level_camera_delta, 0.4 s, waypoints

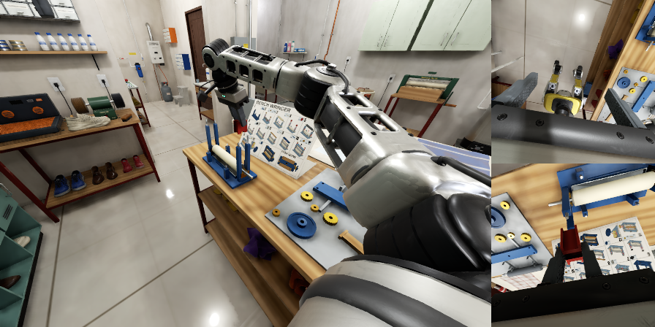R -19 204 564, 27 94 21, -61 0 79, 27. L -245 -40 180, 0 100 0, 77 0 64, 110. Base. Head -40 34. Camera 491, 0 56 83, 100 0 0

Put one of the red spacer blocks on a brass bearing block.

R509602503501502500497 L500500500 B500500500
